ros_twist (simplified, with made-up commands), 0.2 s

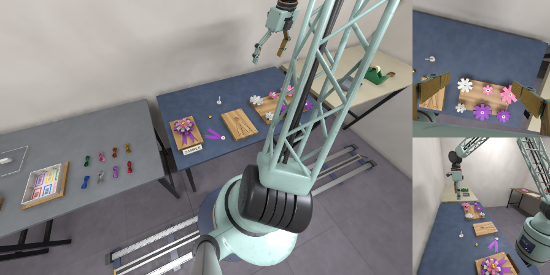R 652 -534 235, 0 0 -100, 0 -100 0, 176. Base. Camera 43 180 688, 49 -24 -84, -44 -90 0

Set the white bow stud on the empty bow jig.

twist: {linear: {x: 0.000, y: 0.000, z: 0.000}, angular: {x: 0.00, y: 0.00, z: 0.00}}
gripper: {position: 0.176}
cmd_vel: {linear: {x: 0.021, y: 0.284}, angular: {z: 0.11}}
